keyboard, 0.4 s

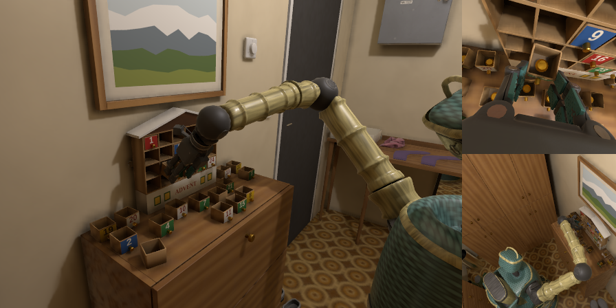R -147 326 794, -47 77 44, 69 1 72, 49. Camera 468, 1 32 95, 100 -3 0

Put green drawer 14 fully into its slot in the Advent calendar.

> a4 r1 w5 k2 q2 l2 x12
